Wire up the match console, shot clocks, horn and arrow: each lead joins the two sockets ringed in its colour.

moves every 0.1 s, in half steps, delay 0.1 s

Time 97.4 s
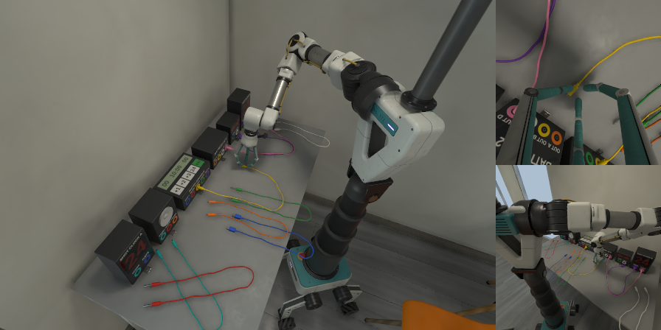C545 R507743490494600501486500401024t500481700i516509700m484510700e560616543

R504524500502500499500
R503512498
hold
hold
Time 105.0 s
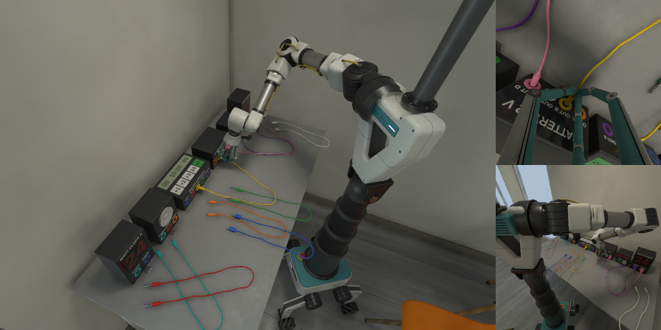C545 R482741495481598508470502405000t500490698i500501699m496502695e552617539

R481494507
hold
hold
hold
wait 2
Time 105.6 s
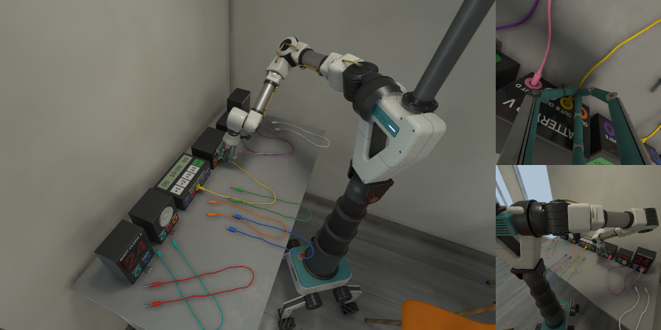C545 R481741495481598508470502405000t500490698i500501699m496502695e552617539

R490494503t500533484i459475471m534481480
R496494500t500528488i464479477m528484485
R503496498t500525490i469481481m524487488
R507498496501500502500t500523491i471482483m522488490
R507498496t500516494i481488489m515492494
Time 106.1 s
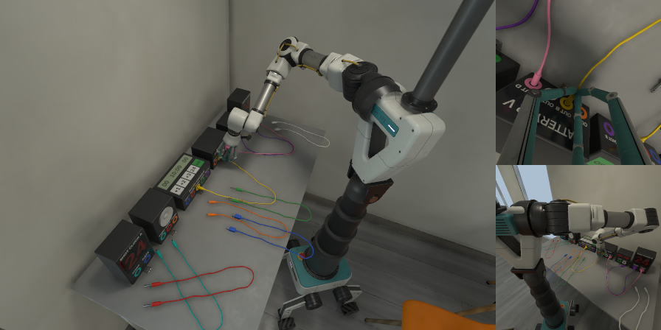C545 R482741495480598508470502405000t500490698i500501699m496502696e552617539

Rt500503499i500499497m500500501
Rt500493501i514507500m489506503
Rt500492502i517508501m488507504
Rt500492501i516507501
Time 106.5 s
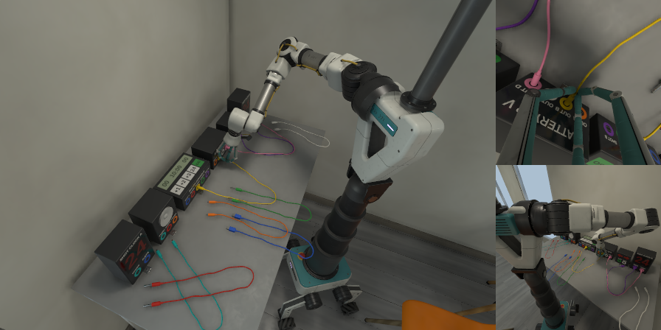C545 R482741495480598509470502405017t500483699i512507699m487507699e552617539

Rt500498500i505503501m497502501
hold
Ri498499500
hold
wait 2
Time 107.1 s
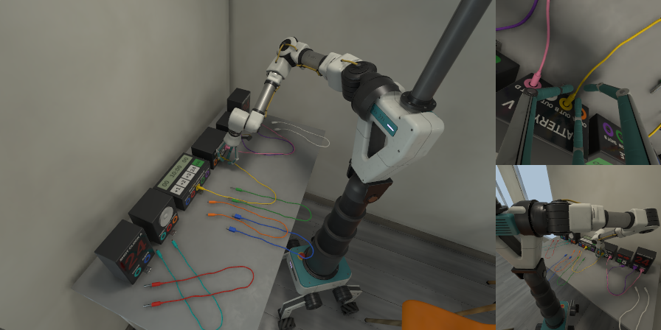C545 R482741495480598509470502405024t500481699i516509699m484509700e552617539

R509478499
R514462501500504500500
R523454507501516502500
R528462516499532503500
R530468524499542503500
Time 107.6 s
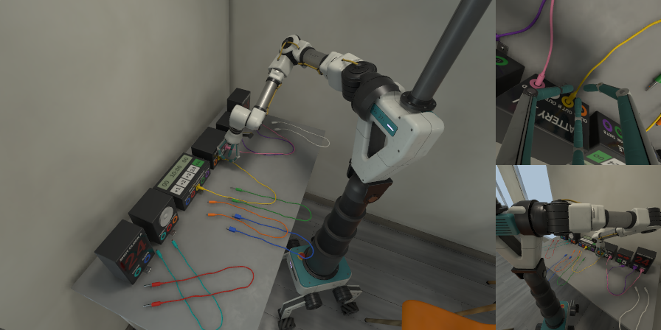C545 R485736496480598510464502407024t500481699i516509699m484509700e557615541

R532472530499546503500
R528474532499546503500
R525474534500546504500
R523476535500546504500
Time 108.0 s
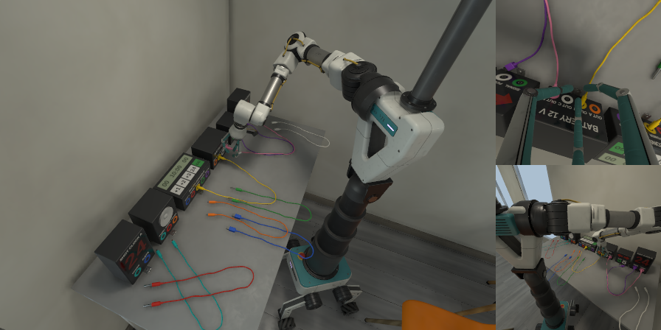C545 R490731502482597514440501420024t500481699i516509699m484509700e562613544

R522478536502546503500
R520482537501546502500
R520484537499546503500
R519488540499546503500
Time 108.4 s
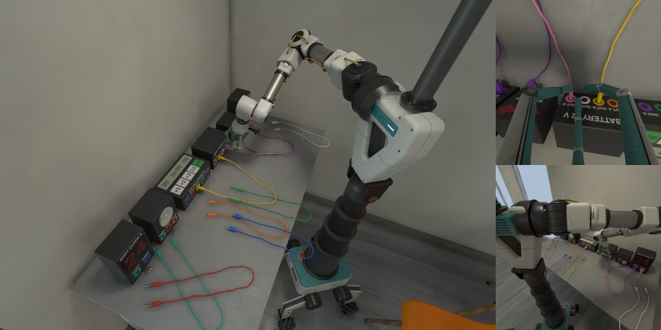C545 R493728509485597520419499441024t500481699i516509699m484509700e566611546

R517490541499546503500
R516492542500546504500
R514492543500546504500
R515494545502546503500
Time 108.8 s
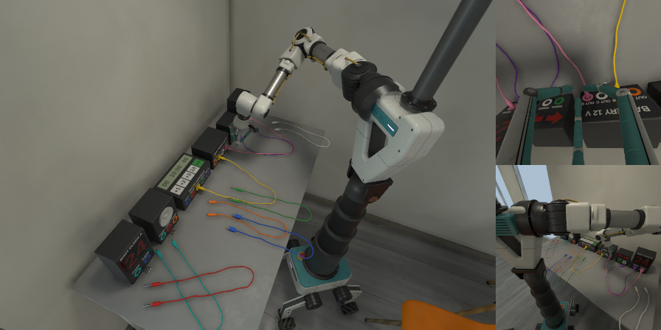C545 R497726517489597523406497467024t500481699i516509699m484509700e569609547

R513496546501546502500
R513498546499546503500
R512498547500546504500
R515496545500546504500
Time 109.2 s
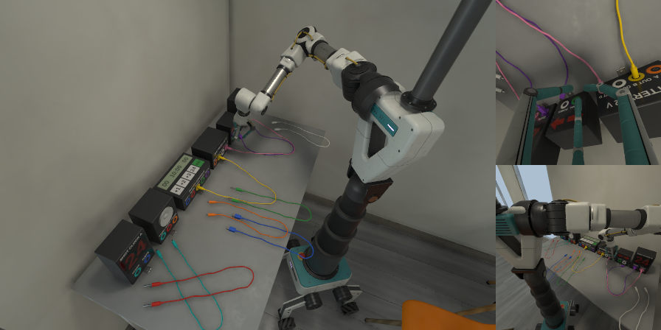C545 R499726526494597526400495495024t500481699i516509699m484509700e571608548

R519496544500546504500
R521498543499546503500
R523498542499544503500
R523498542501544502500
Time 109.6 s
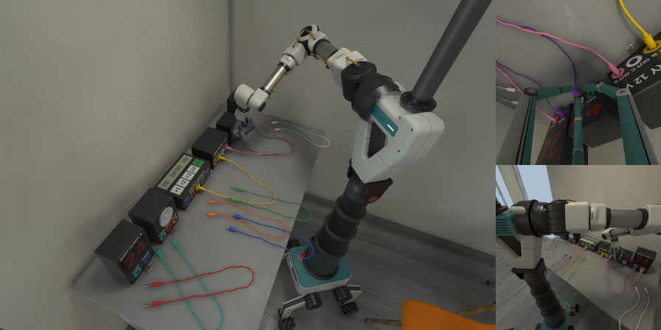C545 R502726533499596526402493520024t500481699i516509699m484509700e573607548

R521496543502546503500
R521496543500546504500
R521496543500546504500
R521496539499542503500
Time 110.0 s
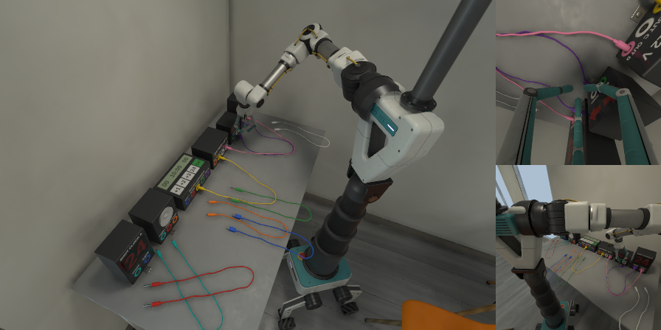C545 R506726542505597526414491550024t500481699i516509699m484509700e576606549

R519498535501538502500
R513498522501524502500
R506498510501512502500
R503496501
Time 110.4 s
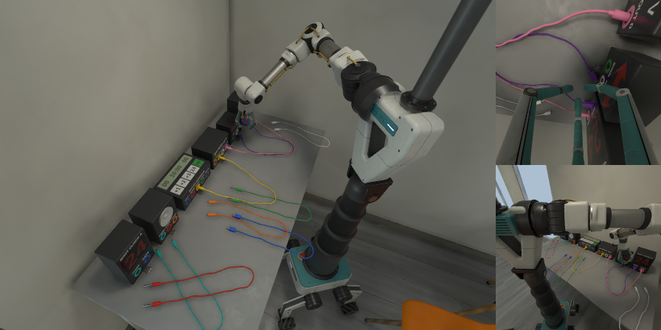C545 R509726548509597524426490567024t500481699i516509699m484509700e578605549

hold
hold
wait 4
R500512496494500506500
R493528492489500513500
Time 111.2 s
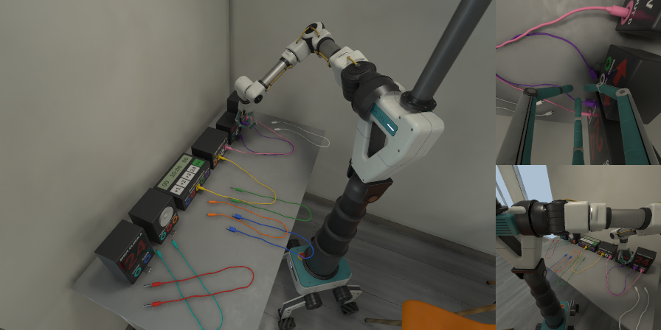C545 R509727548508597524427490567024t500481699i516509699m484509700e578605549

R489546490483500522500
R487556489480500526500
R487560489478500529500
R487558489480500528500
